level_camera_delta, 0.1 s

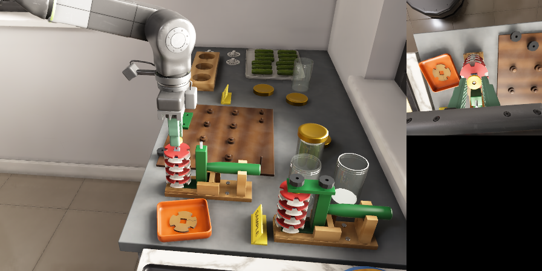R -62 446 670, 0 100 0, 11 0 99, 25. Base. Camera 596, 0 55 83, 100 1 0

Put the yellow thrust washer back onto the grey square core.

R500512500500500500490 B500500500
